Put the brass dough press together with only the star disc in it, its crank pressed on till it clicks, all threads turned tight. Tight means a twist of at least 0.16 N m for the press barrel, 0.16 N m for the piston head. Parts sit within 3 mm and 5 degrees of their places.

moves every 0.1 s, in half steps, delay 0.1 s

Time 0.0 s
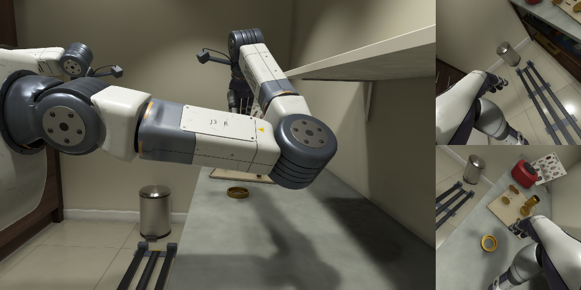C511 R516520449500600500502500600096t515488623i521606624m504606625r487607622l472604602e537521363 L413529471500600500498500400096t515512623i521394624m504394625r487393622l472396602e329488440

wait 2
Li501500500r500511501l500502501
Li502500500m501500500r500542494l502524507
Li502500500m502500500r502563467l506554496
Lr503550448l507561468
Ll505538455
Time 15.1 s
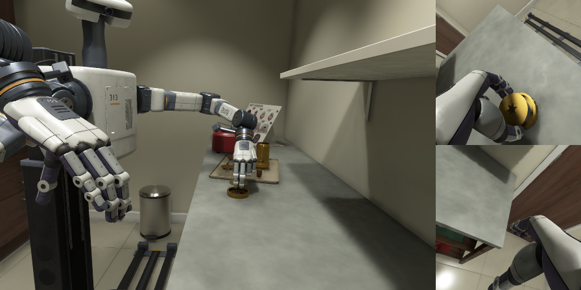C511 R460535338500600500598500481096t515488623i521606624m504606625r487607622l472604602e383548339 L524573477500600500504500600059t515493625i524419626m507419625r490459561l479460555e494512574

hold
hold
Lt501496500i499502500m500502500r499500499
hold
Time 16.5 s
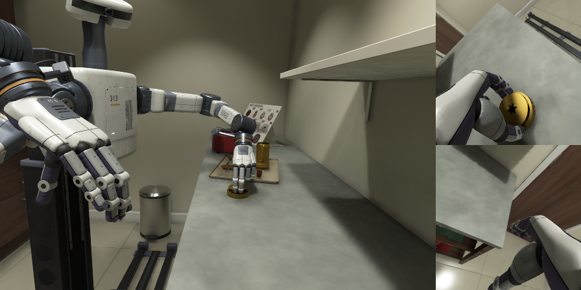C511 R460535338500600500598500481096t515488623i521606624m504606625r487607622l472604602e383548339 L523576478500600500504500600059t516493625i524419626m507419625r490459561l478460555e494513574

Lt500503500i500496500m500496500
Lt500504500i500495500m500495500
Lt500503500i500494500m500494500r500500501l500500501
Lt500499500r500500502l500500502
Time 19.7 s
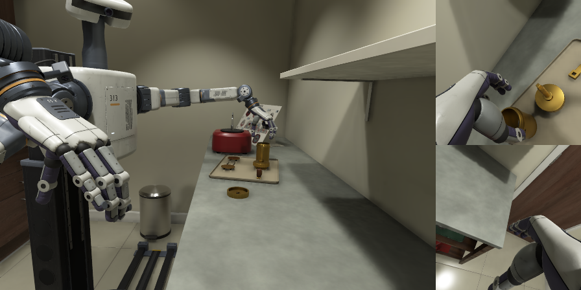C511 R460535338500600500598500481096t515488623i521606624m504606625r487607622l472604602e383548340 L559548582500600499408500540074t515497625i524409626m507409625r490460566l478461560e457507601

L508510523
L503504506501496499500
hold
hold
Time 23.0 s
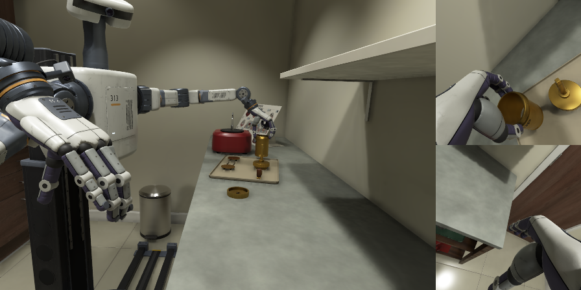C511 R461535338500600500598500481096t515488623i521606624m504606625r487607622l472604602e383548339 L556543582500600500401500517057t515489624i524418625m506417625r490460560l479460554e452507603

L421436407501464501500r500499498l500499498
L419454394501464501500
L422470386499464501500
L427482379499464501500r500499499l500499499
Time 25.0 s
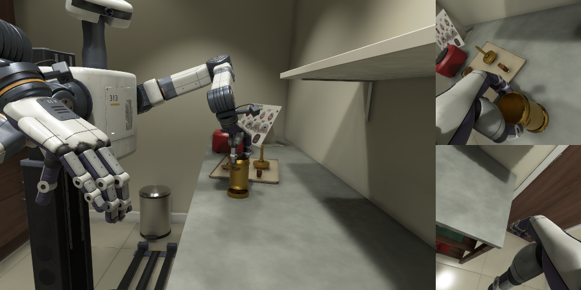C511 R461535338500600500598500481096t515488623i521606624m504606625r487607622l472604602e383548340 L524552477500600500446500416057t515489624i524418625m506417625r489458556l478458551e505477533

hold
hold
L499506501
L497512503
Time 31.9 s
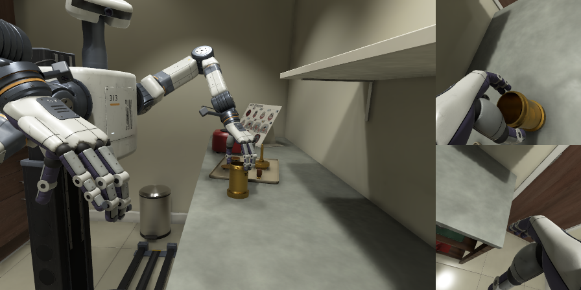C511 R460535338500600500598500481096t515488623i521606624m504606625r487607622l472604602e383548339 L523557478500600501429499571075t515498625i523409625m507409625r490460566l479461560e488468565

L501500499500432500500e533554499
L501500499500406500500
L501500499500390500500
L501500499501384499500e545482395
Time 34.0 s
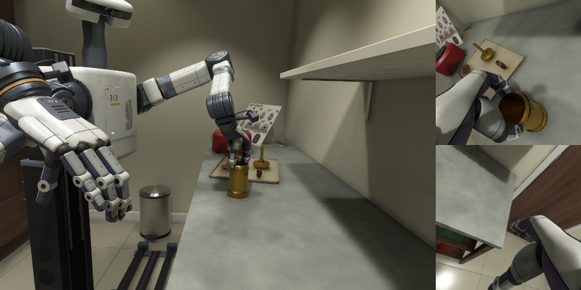C511 R460535338500600500598500481096t515488623i521606624m504606625r487607622l472604602e383548340 L523557478500600500446500416057t515490624i524418625m507418625r490460561l479460554e505474530

hold
hold
L497506500t502470494i498516498r500499498l500499498
L497512500500508500500
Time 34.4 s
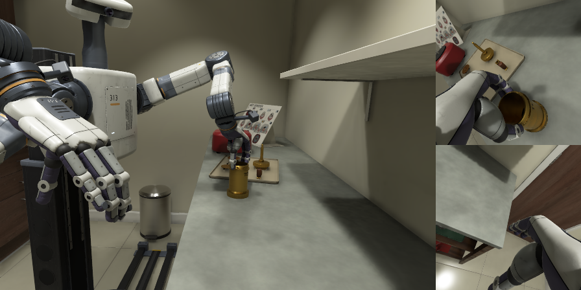C511 R460535338500600500598500481096t515488623i521606624m504606625r487607622l472604602e383548340 L523557478500600500446500416057t515490624i524418625m507418625r490459558l479460552e505474530

L497512500500546500500
L499512501499586501500r499499499l500499499e487492555
L499512501499610501500e479492582
L499512501499616501500e473500599
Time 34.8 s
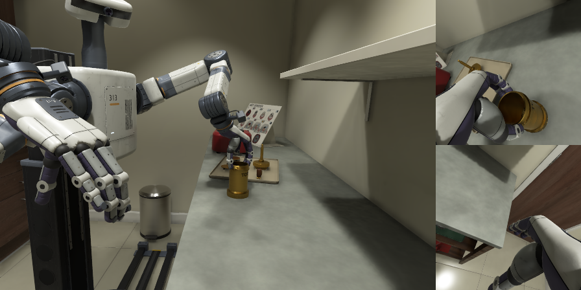C511 R460535338500600500598500481096t515488623i521606624m504606625r487607622l472604602e383548340 L523557478501600500413501450057t516489624i524418625m506418625r490458556l478459551e502472539

L499512501500620503500e467512610
L497512500500620503500e462520615
L497512500500618503500e458526608
L496512501500612503500e458524591
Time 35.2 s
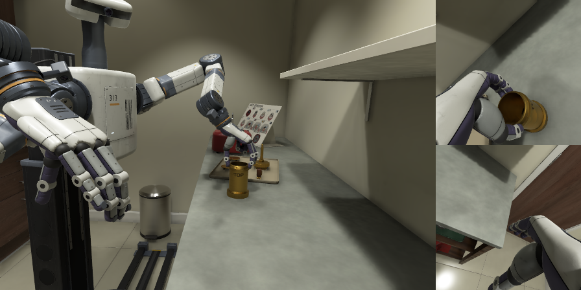C511 R460535338500600500598500481096t515488623i521606624m504606625r487607622l472604602e383548340 L523557478500600500407500538057t515489624i524418625m506417625r490458556l478458551e495474561

L496512501500596503500e464506560
L496512501500578503500e474490528
L496512501500568503500e483482511
L497512503500564503500e491494506
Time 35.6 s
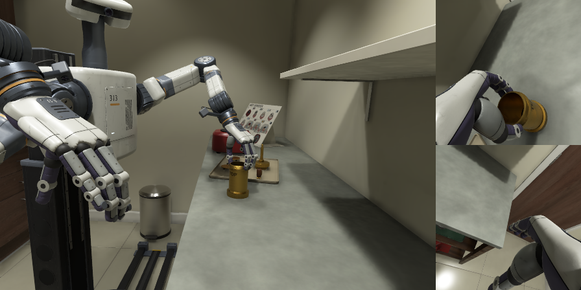C511 R460535338500600500598500481096t515488623i521606624m504606625r487607622l472604602e383548340 L523557477501600500436500577056t514489624i524418625m506417625r490458556l478458551e489473569

L499512501501560501500e503526514
L499512501501558501500e511562526
L499512501501558501500e515586530
L499512501500562503500e518594521
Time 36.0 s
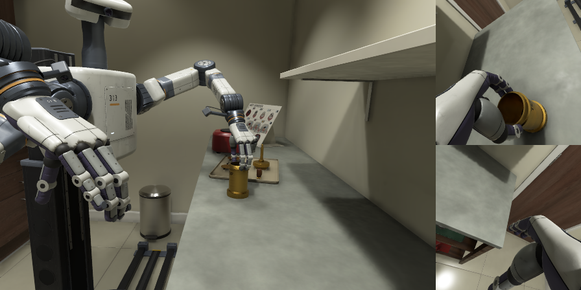C511 R460535338500600500598500481096t515488623i521606624m504606625r487607622l472604602e383548340 L523557478501600500476501597057t514489624i524418625m506417625r490458556l478458551e490482573

L499512501503576503500e525602506
L499512501503590503500e534602486
L499512501501602501500
L499510501501610501500t504470495m499516497r500499500
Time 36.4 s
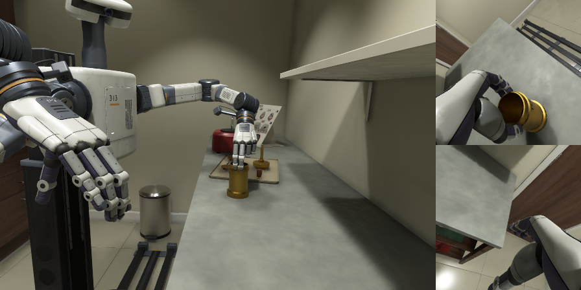C511 R460535338500600500598500481096t515488623i521606624m504606625r487607622l472604602e383548340 L523557478501600500529500596057t514489624i524418625m506417625r490458556l478458551e496500571

L497510500501616501500e553528417
L497510500501620501500e554512403
L499510499501618501500e547506402
L497510500503618500500e540492400
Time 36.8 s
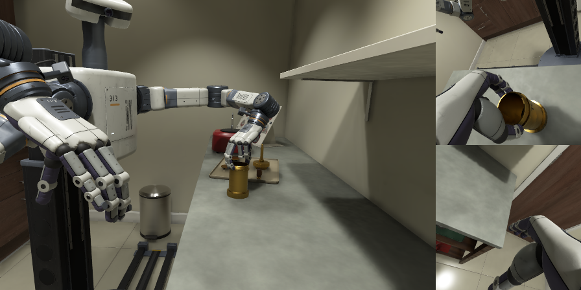C511 R460535338500600500598500481096t515488623i521606624m504606625r487607622l472604602e383548339 L523557477500600499589500546057t515490624i523419625m505419625r490457556l478458551e505503554

L497510500503618500500e532490401
L499510501503620500500e525486406
L499510499501620501500e514458414
L499510501501616501500t501471496i499513499m500512498e505444428
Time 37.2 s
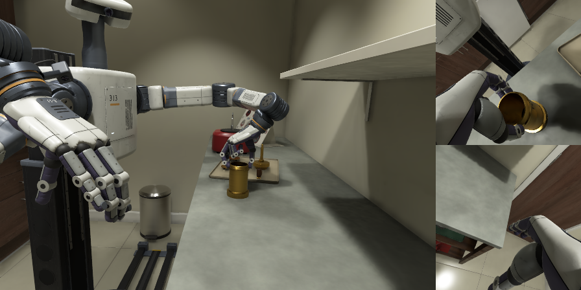C511 R460535338500600500598500481096t515488623i521606624m504606625r487607622l472604602e383548339 L523557477500600499595500468057t517491624i523419625m505419625r490457556l478458551e510499537

L499506501503586500500t500487499i500506499m500505499e499452450
L500500500503542500500t499500500i500499500m500499500
L501498501t499502500i500497500m500497500
Lt499504500i500496500m500495500
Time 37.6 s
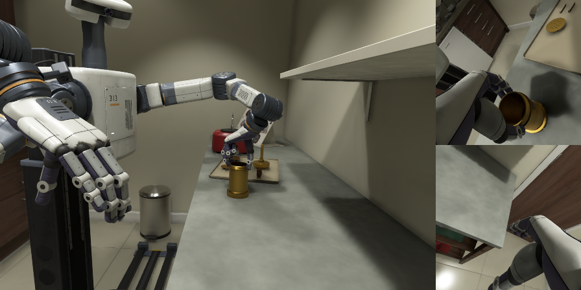C511 R461535338500600500598500481096t515488623i521606624m504606625r487607622l472604602e383548339 L523557478500600500576500435061t517494624i523417625m505417625r490457556l478458551e510492530

L500500500500468500500t499508500i500490500m500490500r500501502l500501501
L500500500499424499500t499506500i500492500m501492500r500500504l501502505e498506533
L501500501499394499500t499503500r500501504l500501504
L500500503500384500500t499499500r500502506l501501506e488504571
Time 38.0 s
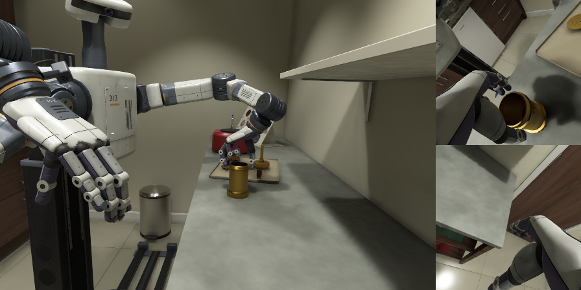C511 R460535338500600500598500481096t515488623i521606624m504606625r487607622l472604602e383548339 L523557478501600500598499482076t516500624i523408625m506409625r490458560l478460555e510493536

L499500501499384501500r500502505
L500500500499384501500r500501504l501501504e472496592
L500500500499382499500t500499500r500500502l500500502
L500500500499382499500e456484596
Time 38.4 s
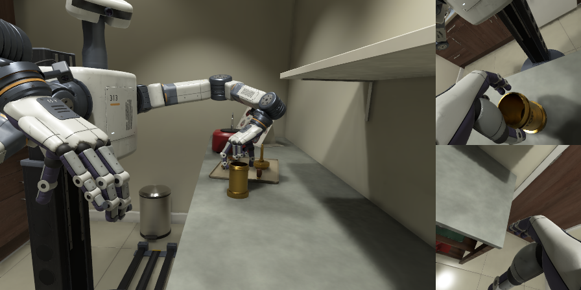C511 R460535338500600500598500481096t515488623i521606624m504606625r487607622l472604602e383548340 L523557478500600501581499559075t515498624i523408625m506409625r490460565l479461559e505493553

L499500501499382499500r500500501
L500498500497384500500e447470580
L500498500497390500500
L500498500499398499500e454444539
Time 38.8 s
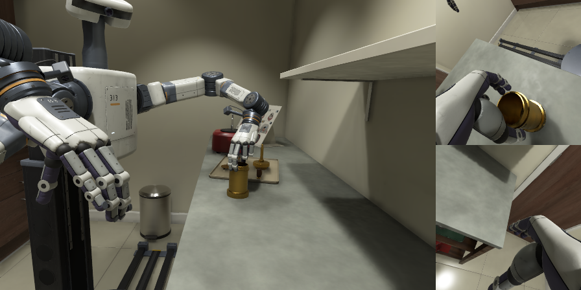C511 R460535338500600500598500481096t515488623i521606624m504606625r487607622l472604602e383548340 L523557478500600501525499597074t515498624i523408625m506409625r490460566l478461559e495488569

L499498499499412499500
L499498499499430499500e472424494
L499500499500448500500
L499500499500456500500e484416457
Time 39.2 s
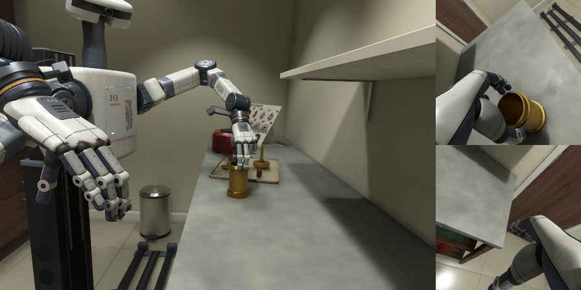C511 R460535338500600500598500481096t515488623i521606624m504606625r487607622l472604602e383548339 L523557478500600500475500597074t515498624i523408625m506409625r490460566l478461559e489474569

L500500500500458500500e484422455
L499500501500458500500e488448467
L499502501501456501500e496482487
L499502501501452501500e504514507
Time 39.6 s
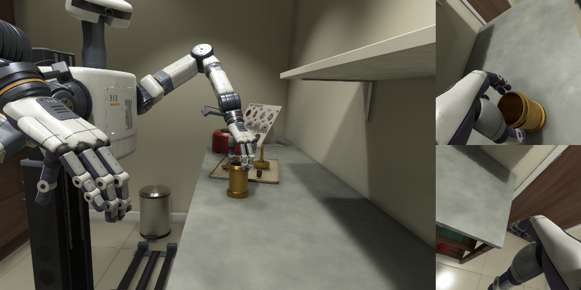C511 R460535338500600500598500481096t515488623i521606624m504606625r487607622l472604602e383548339 L523557478500600501448499585074t515498624i523408625m506409625r490460566l478461559e487463563

L503500500500450500500e512540521
L504498499499450499500e517550523
L501498499499444499500e524554513
L500500500500422500500e537558492
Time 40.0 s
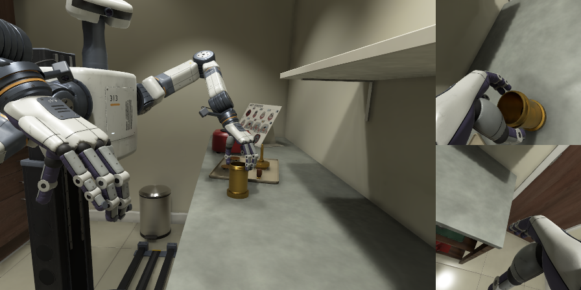C511 R460535338500600500598500481096t515488623i521606624m504606625r487607622l472604602e383548339 L523557478500600500421500562074t515498624i523408625m506409625r490460566l478461559e490472566

L500500500500400500500
L501502499500386500500
L500500497501382499500
L500500497501382499500e543488383
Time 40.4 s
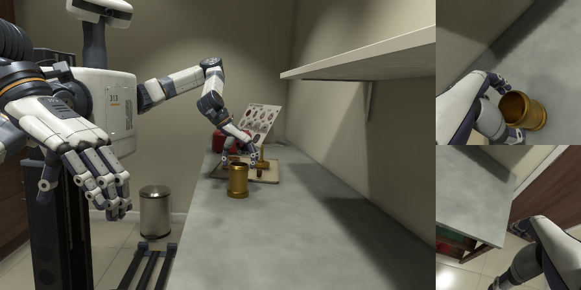C511 R460535338500600500598500481096t515488623i521606624m504606625r487607622l472604602e383548339 L523557478500600499400500492074t515498624i523408625m506409625r490460566l478461559e499476553

L500500500501384501500t500495500i500506500m500505500
L500502500501384501500e527502401
L499502501501390501500t500495500i500505500m500505500
L499500499501428501500t500495500i500505500m500505500
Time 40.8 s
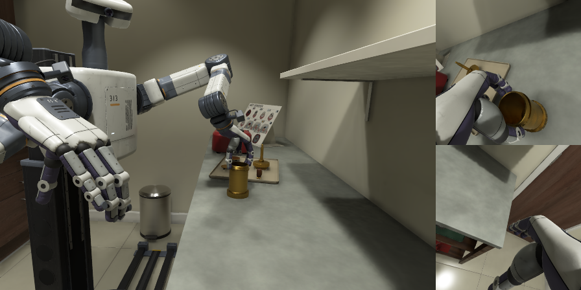C511 R460535338500600500598500481096t515488623i521606624m504606625r487607622l472604602e383548339 L523557478500600499435500424065t515493624i523414625m506413625r490460566l478461559e505476534

Li500505500m500505500
Lt500496500i500505500m500505500
L499502501500500500500t500495500i500502500m500502500
Lt501484499i499507500m500506499r500500498l501500498
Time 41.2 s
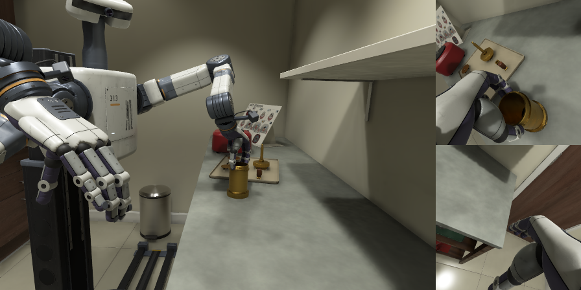C511 R460535338500600500598500481096t515488623i521606624m504606625r487607622l472604602e383548339 L523557478500600500446500416059t515491624i524417625m506417625r490460566l478461559e506477532

Lt501473496i499512499m500511498r500500497
Lt502470495i499514499m500513497l501500497
L499504501t502470494i499517498m499515497r500500497
L499508501m499516497r500500497l501500497
L499512501500524500500
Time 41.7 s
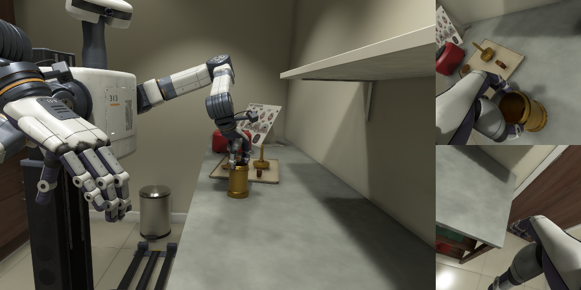C511 R460535338500600500598500481096t515488623i521606624m504606625r487607622l472604602e383548339 L523557478500600500446500416056t516489624i524417625m506417625r490460562l479461556e506477532

L499512501501568501500r500500497l500500498e491490537
L500512503501602501500l500500498e482486568
L500512503500616503500e475492589
L499512501499618501500t501471495r500499498l500499498e469506606
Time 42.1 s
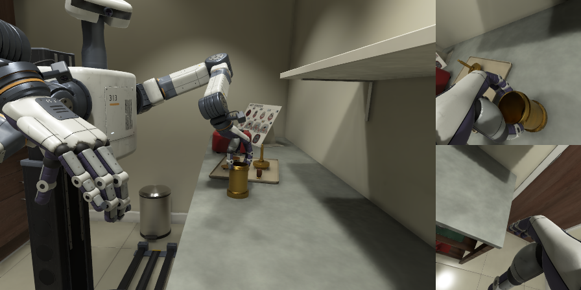C511 R460535338500600500598500481096t515488623i521606624m504606625r487607622l472604602e383548340 L523557478501600500413501451056t516489624i524418625m506417625r490460559l479461553e502475543

L499510501499618501500e462516615
L499510501501618501500e458524611
L499512501501616501500r500499499l500499499e455524600
L497510500500606500500e459516576
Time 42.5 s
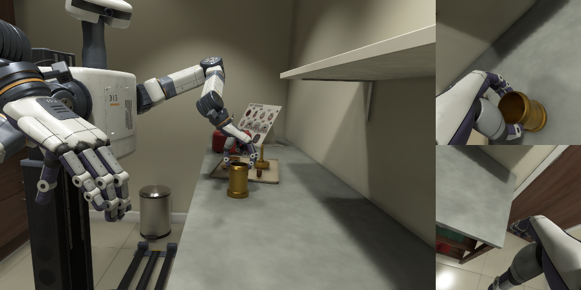C511 R460535338500600500598500481096t515488623i521606624m504606625r487607622l472604602e383548340 L523557478500600501404500528056t515489624i524418625m506417625r490459557l479460552e494477564

L497512500499588501500e468498545
L499512501500574503500i498516498r499499499l500499499e479486521
L499510501500566503500
L499510501500564500500e496516515
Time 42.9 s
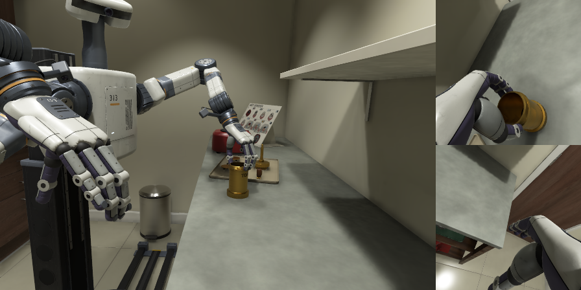C511 R460535338500600500598500481096t515488623i521606624m504606625r487607622l472604602e383548340 L523557478500600501436500577056t514489624i523418625m505417625r490458556l478458551e489475570

L500510500500562500500e505550523
L500510500499560501500e512576524
L500510500500562503500t504470494m501515497r500499500e517588520
L500510500501574501500e523598509
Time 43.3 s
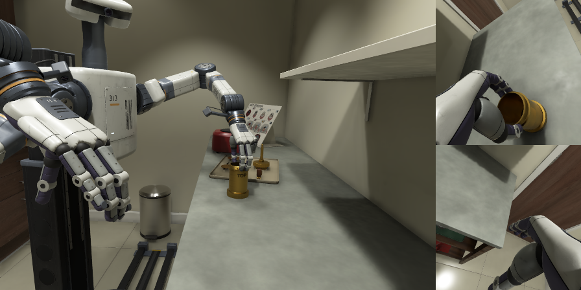C511 R460535338500600500598500481096t515488623i521606624m504606625r487607622l472604602e383548340 L523557477500600500473500596056t514489624i523418625m505418625r490458556l478458550e491487574

L499510499500586500500e530604490
L497510500499596501500e537580467
L497510500500608503500
L497510500501616501500
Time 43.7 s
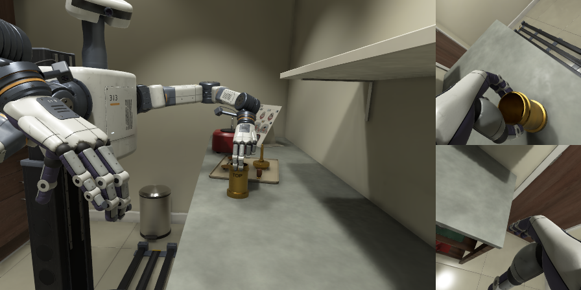C511 R460535338500600500598500481096t515488623i521606624m504606625r487607622l472604602e383548339 L523557477501600500532500595056t515489624i523418625m506418625r490457556l478458550e497502569

L497510500501618501500e552520410
L497510500501618501500e548508403
L497510500501620501500e541498402
L497510500501618501500e534494403
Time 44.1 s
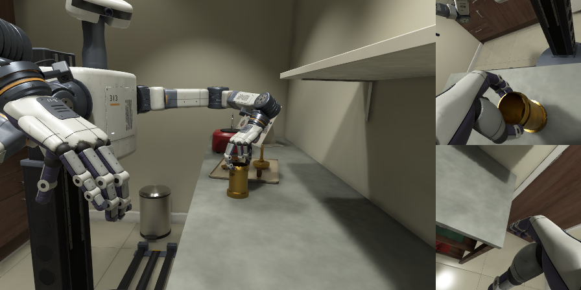C511 R460535338500600500598500481096t515488623i521606624m504606625r487607622l472604602e383548339 L523558477500600499594500534056t515490624i523419625m506419625r490457556l478458550e507504551

L497510500503618500500e527490407
L497510500501618499500e517464417
L497510500500620500500e510440418
L499506501501598501500t500482499i499507500m500507499e501434438
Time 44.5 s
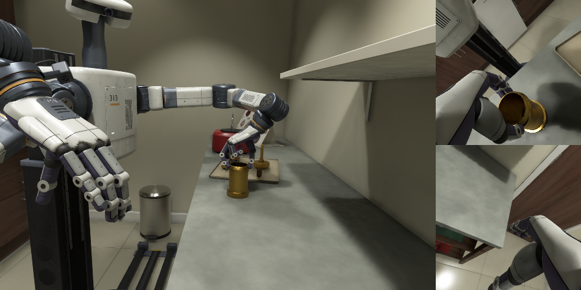C511 R460535338500600500598500481096t515488623i521606624m504606625r487607622l472604602e383548339 L523558477501600499593499464056t517491624i523419625m506419625r490457556l478458550e510497534

L500502500503556500500t499498500i500501500m500501500
L500498500t498502500i500498500m500498500
L501498501t499504500i500496500m500496500
L501498501500480500500t498508500i500491500m500491500r500501502l500501501
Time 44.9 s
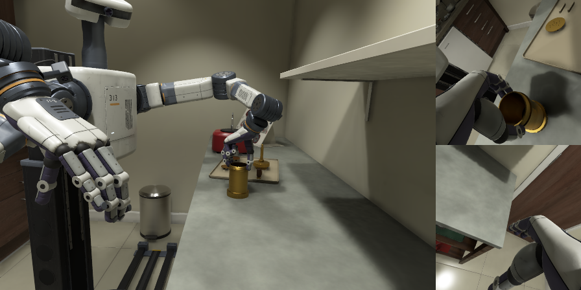C511 R460535338500600500598500481096t515488623i521606624m504606625r487607622l472604602e383548340 L523557478500600500576500435061t517493624i524417625m506417625r490457556l478458550e510492530

L500500500500438500500m500491500r500503503l500501503e497502525
L500500500500402500500t499503500m500494500r500503504l501502506
L501500501500386500500m500498500r500501506l501501504e488504568
L501500501499384501500t499499500
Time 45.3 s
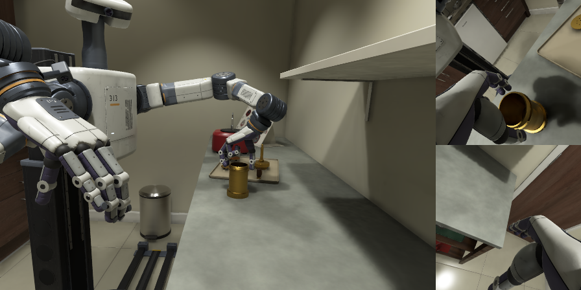C511 R460535338500600500598500481096t515488623i521606624m504606625r487607622l472604602e383548339 L523557477500600501599500485075t516499624i524409625m506408625r490460561l478460555e509493538

L501500501497382500500r500501503l500500502e475496592
L499500501499382499500t500499500r500500502
L499498501500384500500t500499500r500500502e458486597
L499500501499382501500l500500502
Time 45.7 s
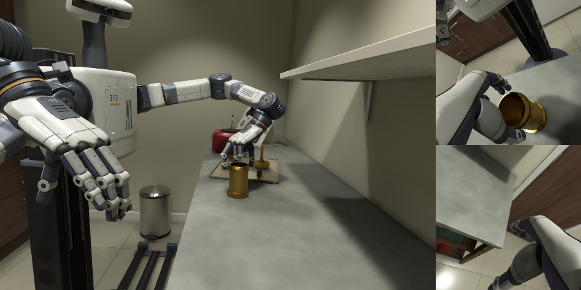C511 R460535338500600500598500481096t515488623i521606624m504606625r487607622l472604602e383548340 L523558478500600501579499561075t515498624i524409625m506408625r490460565l478460557e503492556

L501500501499380499500r500500501e447472586
L500498500499388499500l501500501
L499498499499396499500e451444547
L499500499499406499500l501501501
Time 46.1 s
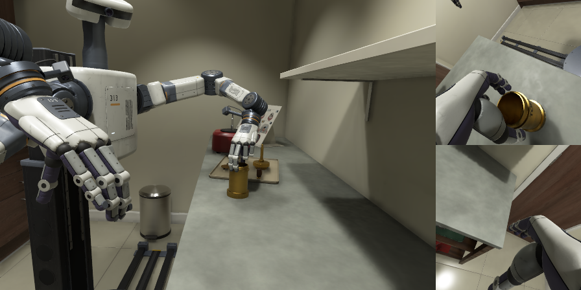C511 R460535338500600500598500481096t515488623i521606624m504606625r487607622l472604602e383548340 L523557478500600501522499598074t515498624i524409625m506408625r490460566l478460559e493485570

L499498499499424499500e467420498
L499498499499444499500
L500500500500456500500
L500502500500458500500e484428457
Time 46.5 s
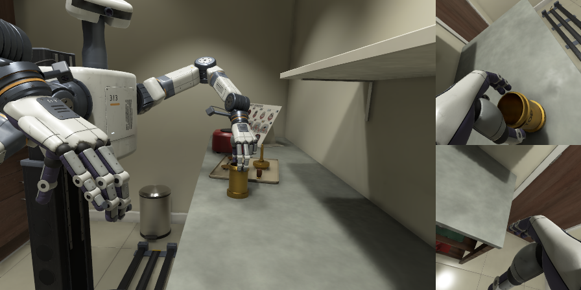C511 R460535338500600500598500481096t515488623i521606624m504606625r487607622l472604602e383548340 L523557478500600500470500595074t515498624i524409625m506408625r490460566l479461560e488470567

L500500500500458500500e488450467
L497500500500458500500e493476484
L500500500500454500500e504510507
L503500500500450500500e511536520
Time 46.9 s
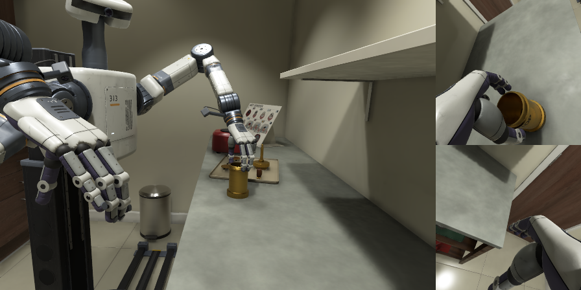C511 R460535338500600500598500481096t515488623i521606624m504606625r487607622l472604602e383548339 L522557478500600501443499582074t515498624i524409625m506408625r490460566l479461560e487464563

L503500500500448500500e518552524
L501500499500444500500e522554517
L501498499500426500500e534554495
L501500499500404500500
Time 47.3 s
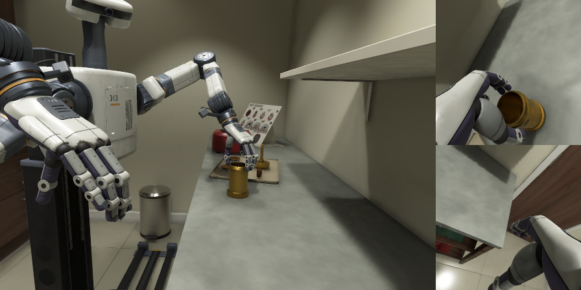C511 R460535338500600500598500481096t515488623i521606624m504606625r487607622l472604602e383548339 L523557478500600501419499559074t515498624i524409625m506408625r490460566l479461560e492474566

L500500500499388499500
L501500499501382499500e547482390
L501500499501382499500
L499500499501382501500t500496500i500504500m500504500e534490383
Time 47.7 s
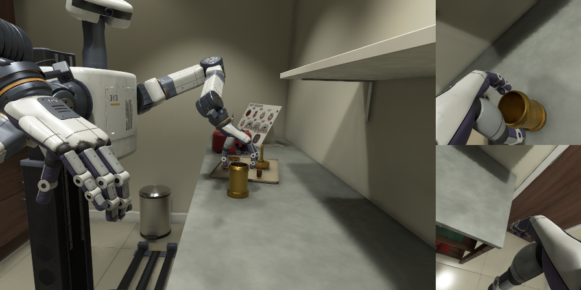C511 R460535338500600500598500481096t515488623i521606624m504606625r487607622l472604602e383548339 L523557478500600500401500487074t515498624i524409625m506408625r490460566l479461560e500474548

L497502500501382501500t500494500i500506500m500505500
L499502501501386501500m500505500
L500502500501420501500t500495500i500505500m500505500e513510442
L500500500501464501500t500495500i500505500m500505500
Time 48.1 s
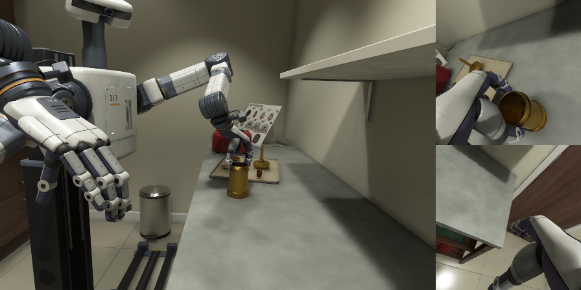C511 R460535338500600500598500481096t515488623i521606624m504606625r487607622l472604602e383548339 L523557478500600500439500421064t515493624i524414625m506414625r490460566l479461560e505476532

Lt500495500i500501500m500505500
Lt500498500i500502500m500501500
L500500500500500500500t500487499i499507500m500506499r500499498l500500498
Lt501476497i499513499m500511498r500500497
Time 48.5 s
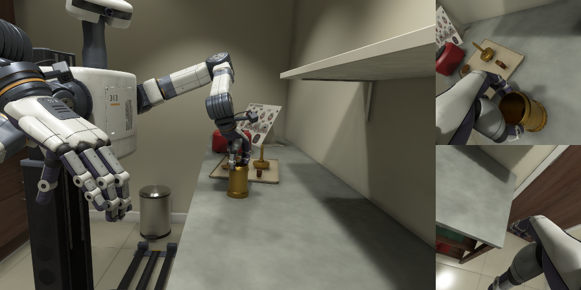C511 R460535338500600500598500481096t515488623i521606624m504606625r487607622l472604602e383548340 L523557478500600500446500416060t516490624i524416625m506416625r490460566l479461560e505475531

Lt501470495i499515498m500514497r500500497l501500497
L499502501r500500497
L499508501t502470494i498516498m500515497r500500497l501499497
L497512500500516500500r500500497
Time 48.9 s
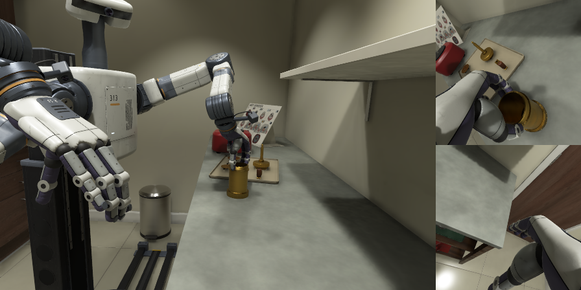C511 R460535338500600500598500481096t515488623i521606624m504606625r487607622l472604602e383548340 L523557478500600500446500416056t515489624i524417625m506417625r490460562l479461556e505475531

L499512501500558500500r500500497l500500498
L499512501500596503500r500499497l500500498e485492565
L499512501500616503500e478494589
L499510501501620501500r500499498l500499498e470500601
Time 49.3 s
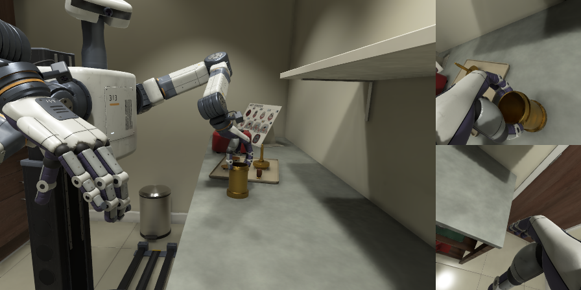C511 R460535338500600500598500481096t515488623i521606624m504606625r487607622l472604602e383548340 L523558478500600500410500456056t515488624i524417625m506417625r490459558l479460553e502474541

L499512501500618500500e466512611
L499512501499618501500e457520614
L499510501500616503500r500499499l500499499e455524605
L499510501501608501500e458520583
